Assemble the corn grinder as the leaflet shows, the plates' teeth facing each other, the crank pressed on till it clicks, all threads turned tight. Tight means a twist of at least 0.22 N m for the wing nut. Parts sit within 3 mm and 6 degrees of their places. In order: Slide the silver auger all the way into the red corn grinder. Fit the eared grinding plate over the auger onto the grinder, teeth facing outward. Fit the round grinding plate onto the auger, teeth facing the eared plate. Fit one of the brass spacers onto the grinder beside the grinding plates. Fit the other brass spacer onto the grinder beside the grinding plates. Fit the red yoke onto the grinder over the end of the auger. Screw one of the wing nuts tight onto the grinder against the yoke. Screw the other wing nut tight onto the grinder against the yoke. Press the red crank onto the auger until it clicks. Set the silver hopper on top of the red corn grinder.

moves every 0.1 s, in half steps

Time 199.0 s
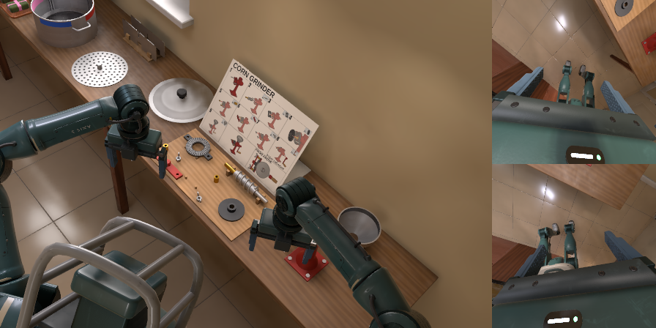C550 R543741385500600500597500477110e580688320 L459735434500600500597500478110e394694399

hold
B503501497
B510504489
B520509477
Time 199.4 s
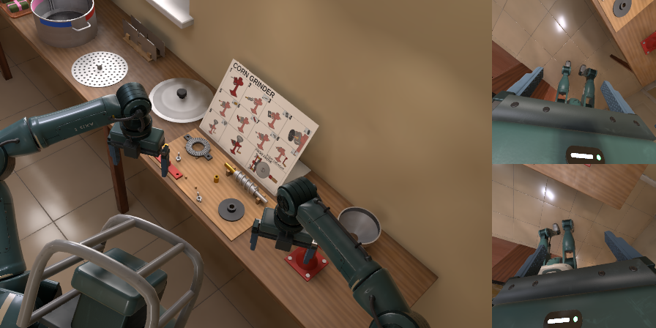C550 R544741386500600501597500475110e580688321 L462734436500600501597500476110e394694402

B530513466
B539517456
B547519448
B553521441
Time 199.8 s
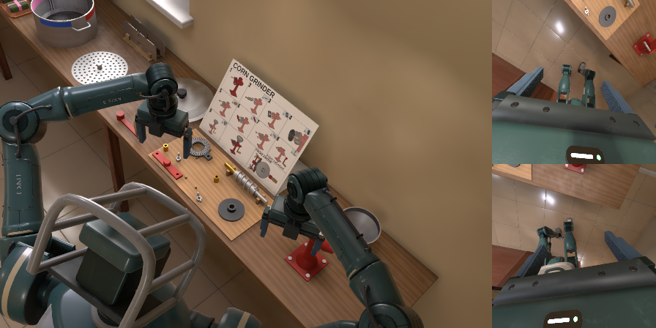C550 R550741393500600501592500461110e577688323 L476734455501600500593500462110e403694428

B558523436
B561524432
B562524431
B561523431
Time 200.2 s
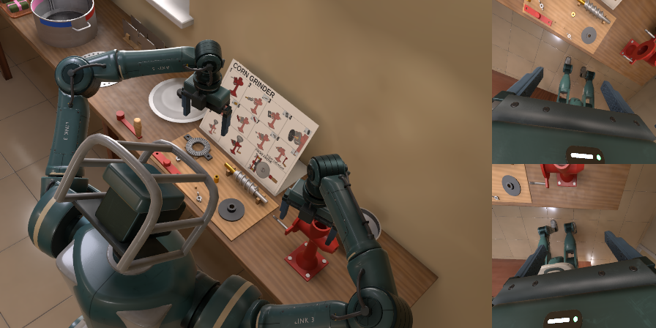C550 R561741403500600500582500443110e573688328 L501735478500600500583500444110e424694465

B559523434
B556522438
B550520444
B543517452
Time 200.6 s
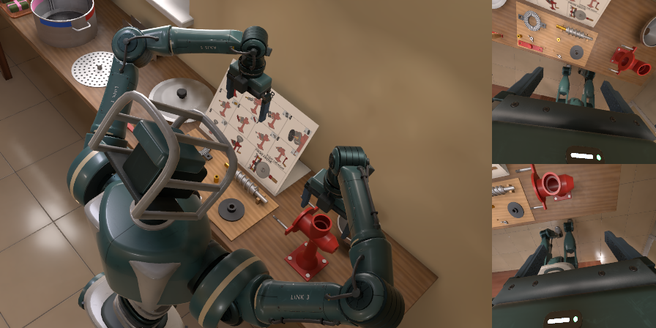C550 R573741409500600500571500430110e571688334 L527735494500600500572500430110e450694496

B534514461
B525511471
B515507483
B506502493
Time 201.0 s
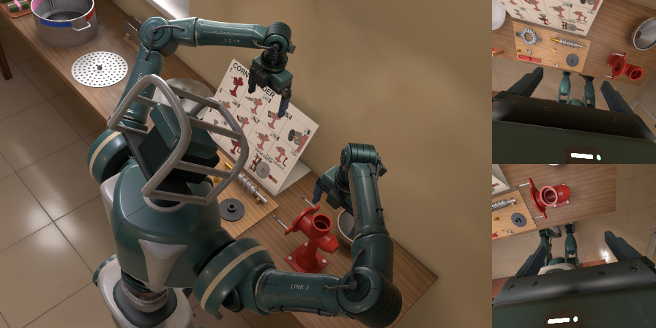C550 R578741411500600500565500424110e570688336 L539735499500600500566500425110e465694509

hold
hold
hold
hold
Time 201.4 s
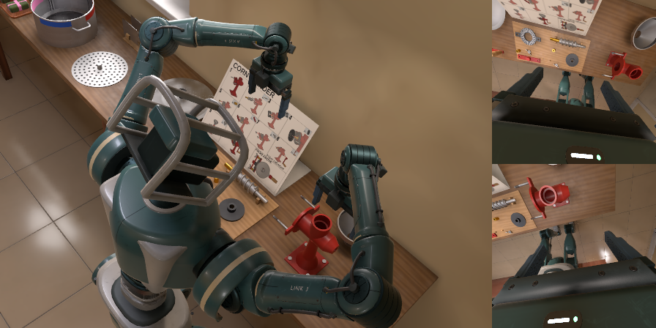C550 R578741410500600500565500424110e570688336 L538735499501600500566500425110e465694509

hold
hold
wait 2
L503504495498498498500
L508506487493496497500
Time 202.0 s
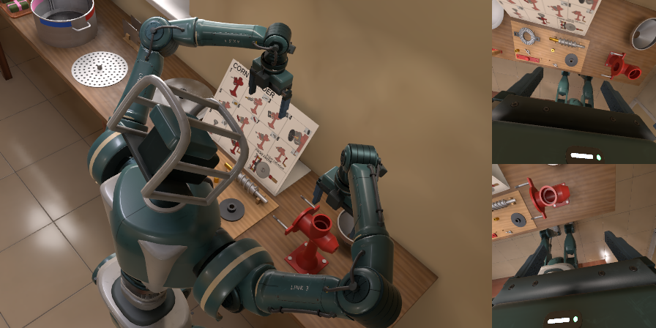C550 R578741410500600500565500424110e570688336 L539735498501600499567498426110e465694510

L511510476487494496500
L513514468481490497500
L518518459477486495500
L523516448471482494500
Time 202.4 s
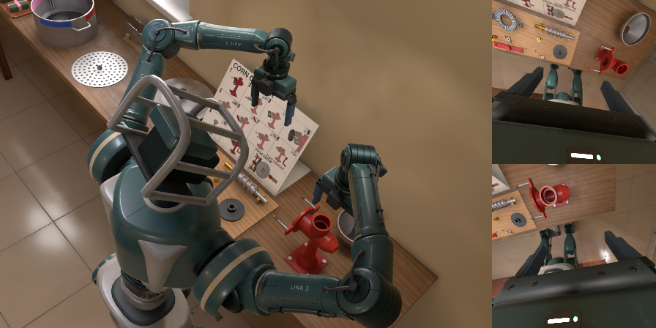C550 R578741410500600500565500424110e570688336 L542738490505599485573486433110e466696511

L523516440465480495500
L525512434459476496500
L526506427454470501500e509538521
L526498419448466504500e511544523
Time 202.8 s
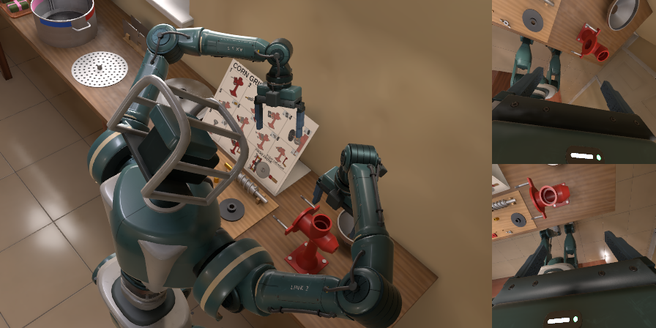C550 R578741410500600500565500424110e570688336 L548740475512589456584467457110e468703515

L526490417443464509500e509546521
L524478418437462513500e507548521
L525466422431458522500e507552521
L524454430424456530500e505558521
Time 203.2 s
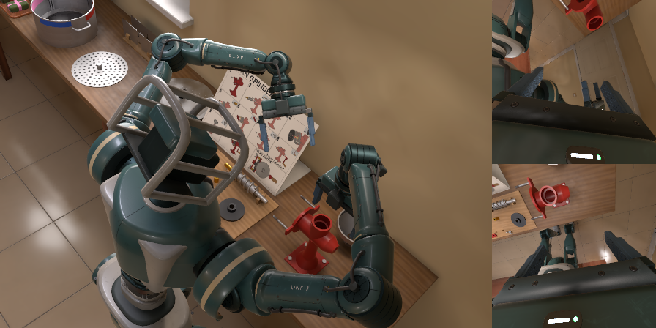C550 R578741410500600500565500424110e570688336 L553734458521561424595469501110e470713519

L524444442419458538500e503560520
L526434456414460547500e501562518
L528426474409462556500e498566516
L530424496404464565500e496570515
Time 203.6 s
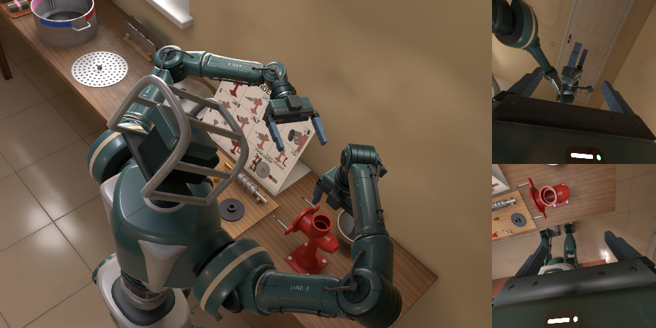C550 R578741410500600500565500424110e570688336 L559719450532514406592519535110e471726523

L531428520401470571500e492574513
L534434541398476576500e491572509
Re500500500 L537446561393482581500e487574508
L540464577389490583500e484574504
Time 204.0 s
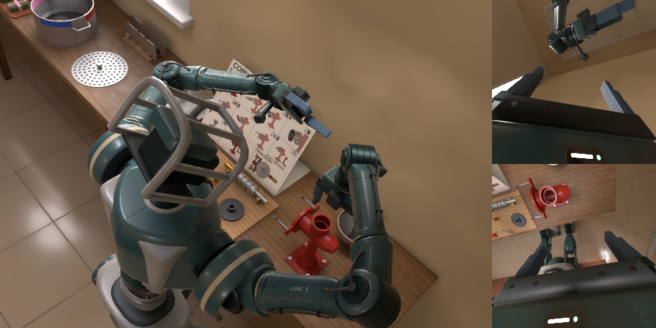C550 R578741410500600500565500424110e570689336 L566706460552470421555583504110e468741525

L538484591385496584500e480576501
L537510602383500584500e475580498
L533532602381506582500
L527556601378510579500
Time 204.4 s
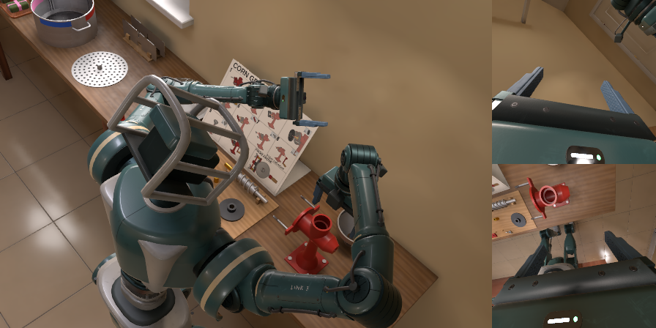C550 R578741410500600500565500424110e570688336 L574710481577455455499570428110e463756525

L520578594378512577500
L510594581378514575500
L502608566377514571500e461564484
L491618550379512569500e461560482
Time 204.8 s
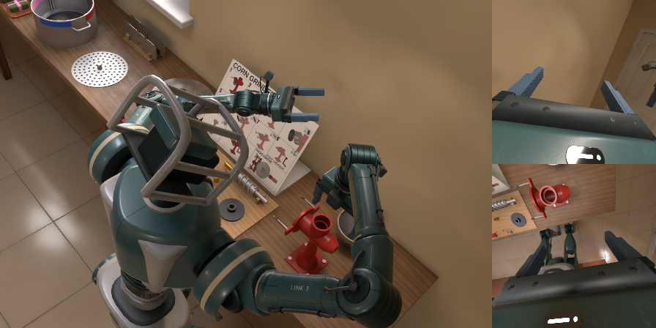C550 R578741410500600500565500424110e570688336 L576731498595474480474477406110e455770523

L479622537380510566500e457554480
L467620521386508563500
L457620508390506563500
L445614498396504562500e451532481
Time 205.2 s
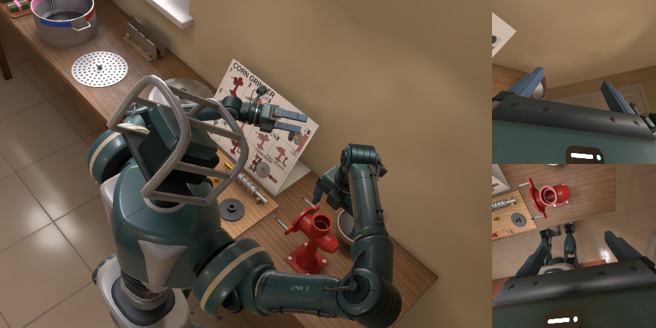C550 R578741410500600500565500424110e570688336 L568757502598507482499408461110e445780518

L436602491404500559500e448528479
L427592487413498557500e447520482
L419582484422496558500e445512484
L414572482428494559500e445506486
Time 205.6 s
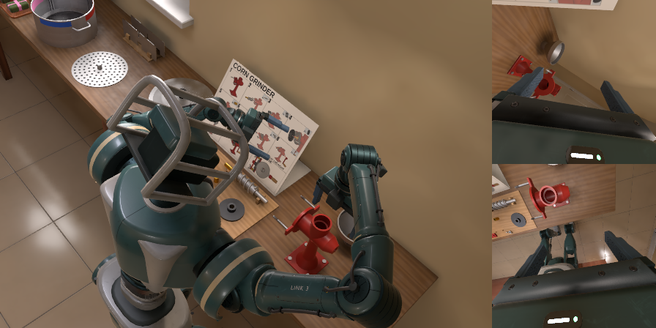C550 R578741410500600500565500424110e570688336 L551777499589534470541412523110e433784514

L413562483438492556500e447500486
L410552481445492553500e450496487
L413542483453492551500e452492491
L417534484461492548500e458488492
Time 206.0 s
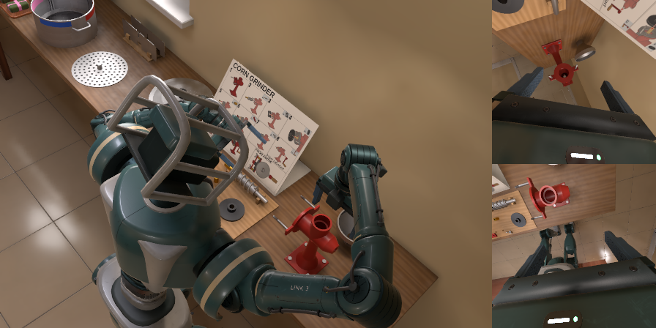C550 R578741410500600500565500424110e570689336 L532788495574552458566450555110e421784511

L421526483466492545500e463486493
L427520485472494541500e469486495
L435516487477496536500e473486496
L446512488482496531500e479486497
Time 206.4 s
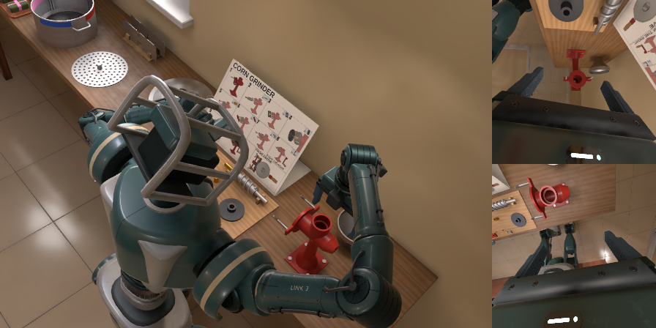C550 R578741410500600500565500424110e570689336 L517792492560562449574483565110e413781510

L454508489488496528500e486488498
L462506491491496522500e488490498
L473504494492498515500e490492498
L483502496496500511500e496496501
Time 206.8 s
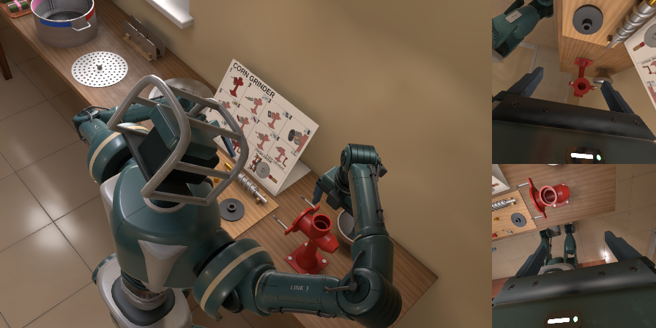C550 R578741410500600500565500424110e570688336 L509793490551566445574499568110e410779509

L492500499499500504500
hold
L500500500500500500500
hold
hold
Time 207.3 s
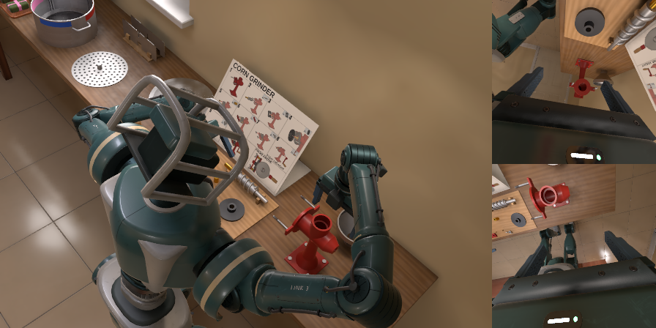C550 R578741410500600500565500424110e570688336 L509793490550567445574500568110e410778509

L526526526500500500460
L550550553500500500460
L562558564500500500460
L560558564500500500464
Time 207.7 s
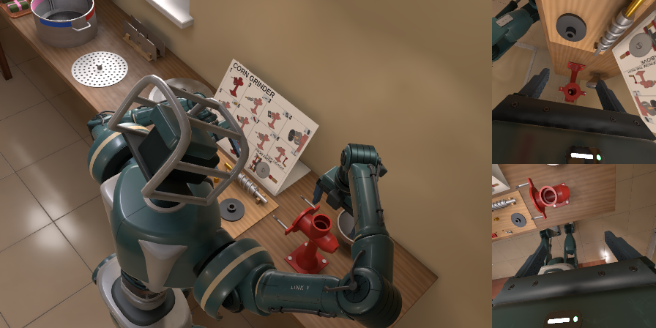C550 R578741411500600500565500424110e570688336 L519803501550567445574500568085e419784510

L557564560
L553570555
L546578548
L536578539
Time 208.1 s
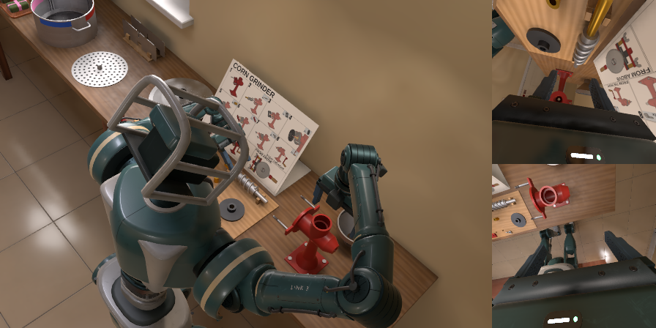C550 R578741410500600500565500424110e570688336 L530818512550566444574501567062e433790510

L522560523
L508538511
L503518504
L500506500
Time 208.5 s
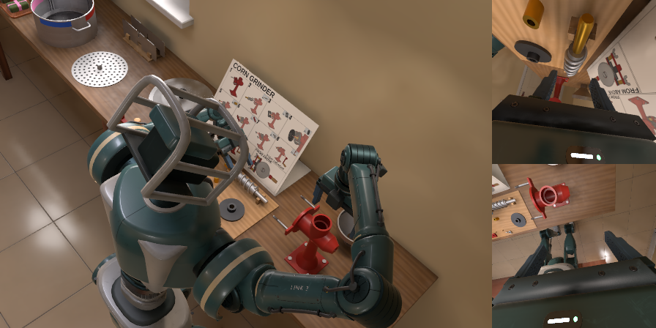C550 R578741410500600500565500424110e570688336 L532826514550567445574500568062e438792509

hold
hold
hold
L497524496
L497548490
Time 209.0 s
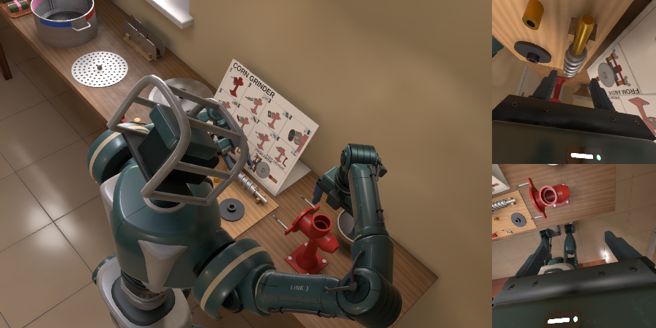C550 R578741410500600500565500424110e570688336 L532827514550567445573500568062e437793508

L497560490
L498556498
L498538500
L500518500
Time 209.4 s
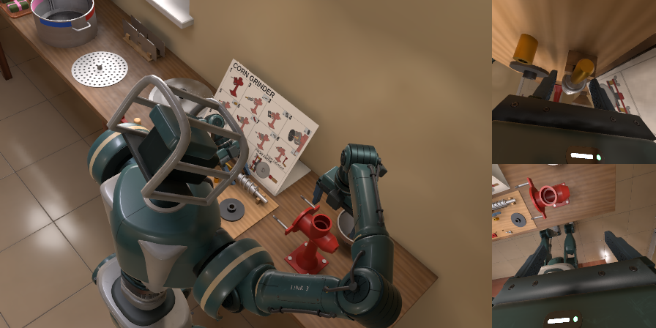C550 R578741410500600500565500424110e570688336 L531838513550567445574500568062e438796505

hold
hold
L500500500500500500460
L500500500500500500460
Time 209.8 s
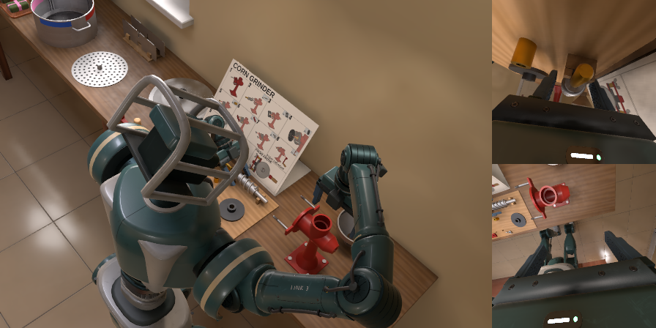C550 R578741410500600500565500424110e570688336 L531839513550567445574500568060e438796505

L500500500500500500460
L500500500500500500460
L500500500500500500460
hold
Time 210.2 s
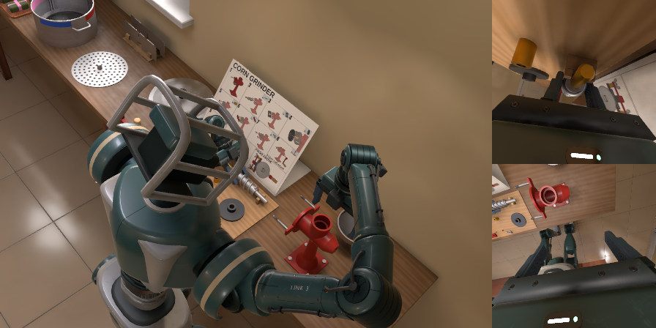C550 R578741410500600500565500424110e570688336 L531839513550567445574500568040e438796505

hold
hold
L503460495
L506420487
L515398467
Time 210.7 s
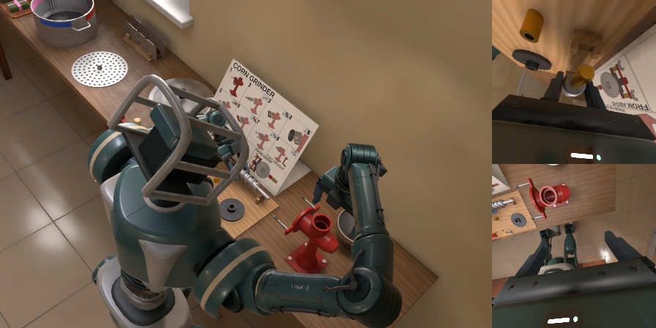C550 R578741411500600500565500424110e570688336 L532829511550568446573500568040e437794507

L518402447
L528412429
L533424420498502498500
L537442412
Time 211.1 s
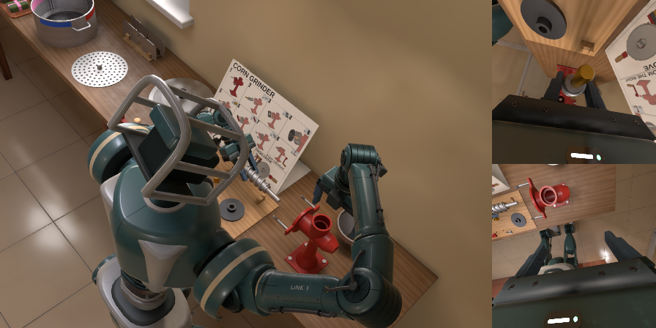C550 R578741410500600500565500424110e570688336 L538812495549568446574500567040e439793508

L545452408
L552462411497502496500
L556470417
L557484423
